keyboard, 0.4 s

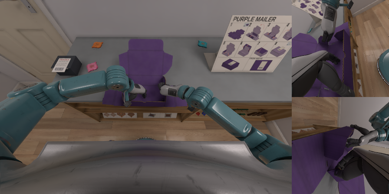R 107 472 315, -2 60 80, -100 0 -2, 0, tips 15 38 125, 21 52 125, 4 51 126. L -55 488 230, -23 96 -15, -78 -27 -56, 96, tips 15 8 123, 21 -105 124, 4 -107 125. Base. Head 0 63. Camera 1281, 0 89 45, 100 0 0

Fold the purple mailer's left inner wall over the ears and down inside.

R> thumb 3 17 -9 index -1 -11 -6 middle 1 -7 -4 L> middle -1 0 -1
